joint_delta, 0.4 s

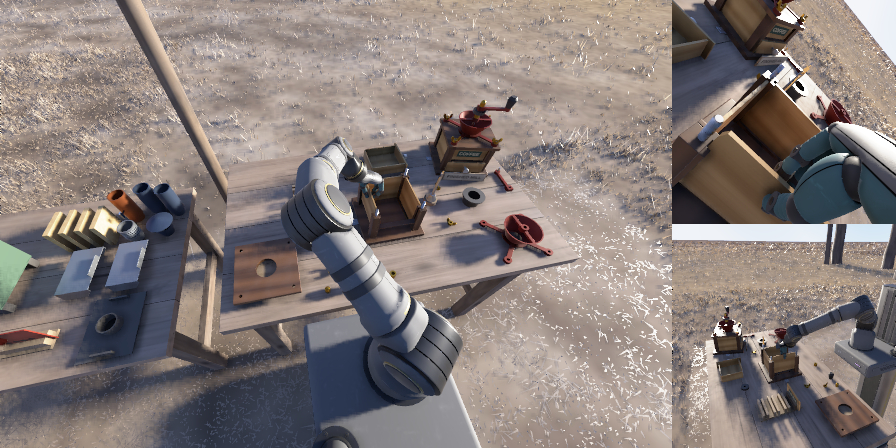R joints -40 55 -53 85 4 58 93, 532 -72 918, 0 -1 -100, -6 -100 1, 3, tips 11 31 104, 18 46 105, 3 47 106. Torso joints 563. Base. Head -11 54. Camera 11 145 1525, 57 -12 -81, -20 -98 0

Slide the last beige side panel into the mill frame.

R508528516504511472514497t501509496i499496499m501496497 B500500500 E500499
